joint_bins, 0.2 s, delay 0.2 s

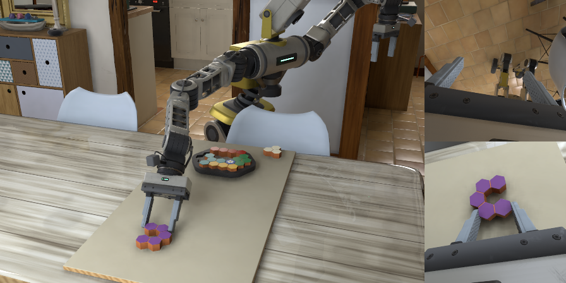R joints 69 77 -75 39 -108 39 28, 426 -827 31, 40 -60 -69, -83 -56 0, 56. L joints -15 132 38 108 134 -92 39, 352 265 249, 0 0 -100, 0 -100 0, 110. Torso joints 234. Base. Camera 1188 -1325 645, -69 60 -40, 66 75 -1

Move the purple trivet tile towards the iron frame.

129 140 127 152 119 135 144 107 128 128 128 128 128 128 128 255 128 128 128 128
